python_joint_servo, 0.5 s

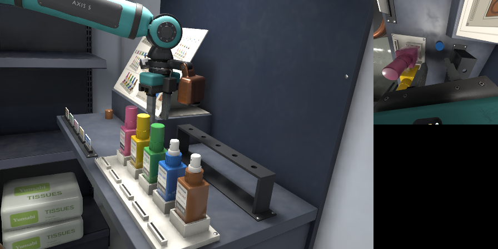R joints -7 6 96 0 78 54, 710 75 929, 0 -1 -100, 74 68 -1, 43. Camera 650 -708 1165, 17 94 -31, 99 -15 9
arm.servo_j([-0.117, 0.101, 1.682, -0.006, 1.358, 0.945])
arm.gripper.move(0.043)

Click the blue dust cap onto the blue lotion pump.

arm.servo_j([-0.154, 0.133, 1.774, -0.001, 1.236, 1.199])
